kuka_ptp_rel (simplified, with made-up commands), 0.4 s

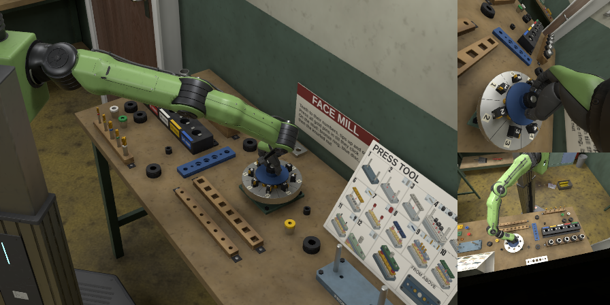R joints -54 84 41 62 44, 234 -701 909, 15 -19 -97, 78 62 0, 40, tips 15 19 124, 24 74 126, 6 74 125, -10 40 66. Torso joints 753. Base. Camera -1147 -848 2063, 77 16 -62, 20 -98 -1

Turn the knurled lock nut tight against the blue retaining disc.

PTP_REL {A1 -0.11, A2 0.02, A3 -0.26, A4 0.51, A5 -0.81}
GRIP(32.8)
SET_thumb({thumb_x 0.2, thumb_y 5.1, thumb_z 0.1})
SET_index({index_x 0.2, index_y 0.6, index_z -0.8})
SET_middle({middle_x 0.0, middle_y -0.9, middle_z -0.9})
